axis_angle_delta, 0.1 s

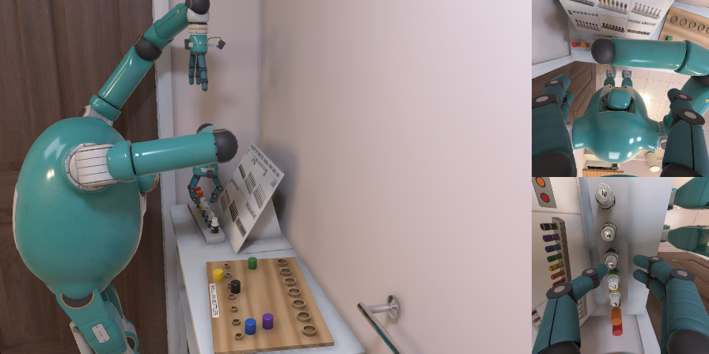R 360 45 119, -6 1 -100, -100 0 6, 34, tips 0 -26 146, 12 25 146, -12 25 147. L 339 -4 529, 0 0 -100, 0 -100 0, 126, tips 0 75 145, 12 -74 147, -12 -74 147. Base. Camera 30 -1487 723, 32 89 -32, 94 -33 3

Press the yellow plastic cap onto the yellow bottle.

right position: -0.8 -6.6 -0.1; rotation: -0.58 0.82 0.01 0.6; gripper: 3.4; thumb: 0.0 0.1 0.0; index: 0.0 0.0 0.0; middle: 0.0 0.0 0.0
left position: 0.0 0.0 0.0; rotation: 0.94 0.34 -0.02 0.1
base: 0.0 0.0 0.0
